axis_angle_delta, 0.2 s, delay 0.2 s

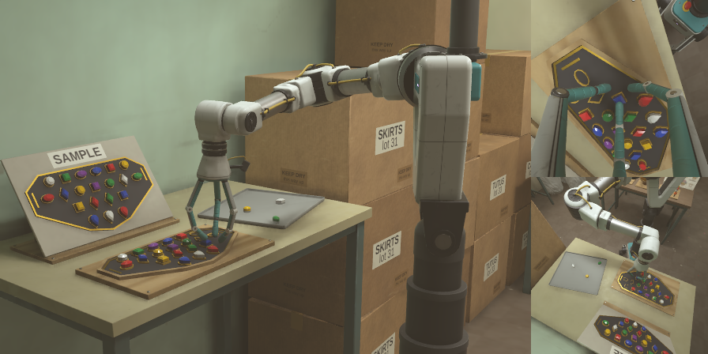R 516 -192 39, 3 1 -100, -5 100 1, 32, tips 0 -24 199, 20 12 200, -18 10 197. Base. Camera 156 1377 569, 14 -96 -23, -99 -15 0

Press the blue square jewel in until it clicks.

position: -0.7 -2.0 1.5; rotation: -0.30 0.71 0.64 2.4; gripper: 3.8; thumb: 0.0 0.0 0.1; index: 0.0 0.0 0.0; middle: -0.7 0.4 0.6
base: 0.0 0.0 0.0
